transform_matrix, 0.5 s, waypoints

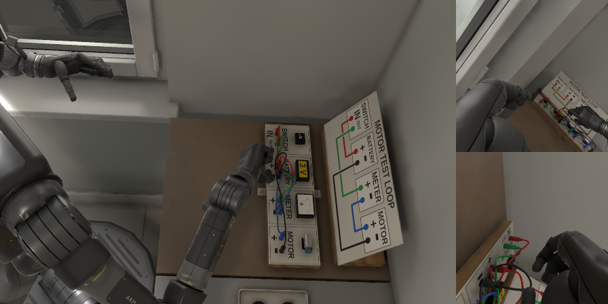R 532 -287 108, 73 -33 -60, 48 87 12, 12, tips 17 28 106, 17 66 108, 6 43 75, -10 40 66, -21 39 59. L 309 165 191, 7 -99 -15, -100 -7 -6, 96, tips 15 12 123, 21 -106 124, 4 -106 125, -13 -107 122, -28 -104 102. Base. Camera -5 -613 1202, 38 34 -86, 73 -68 6
right matrix: -0.478 0.484 0.732 0.532 0.374 0.867 -0.329 -0.287 -0.795 0.116 -0.596 0.108; gripper: 0.012; thumb: 0.017 0.028 0.106; index: 0.017 0.066 0.108; middle: 0.006 0.043 0.075; ring: -0.010 0.040 0.066; little: -0.021 0.039 0.059
left matrix: -0.051 -0.996 0.075 0.309 -0.153 -0.066 -0.986 0.165 0.987 -0.061 -0.149 0.191; gripper: 0.096; thumb: 0.015 0.012 0.123; index: 0.021 -0.106 0.124; middle: 0.004 -0.106 0.125; ring: -0.013 -0.107 0.122; little: -0.028 -0.104 0.102
base: 0.000 0.000 0.000

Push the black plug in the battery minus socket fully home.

right matrix: -0.241 0.918 0.317 0.464 0.631 0.396 -0.667 -0.248 -0.737 0.039 -0.674 0.172; index: 0.017 0.067 0.108; middle: 0.006 0.043 0.074
left matrix: -0.050 -0.996 0.075 0.309 -0.152 -0.066 -0.986 0.166 0.987 -0.061 -0.148 0.190
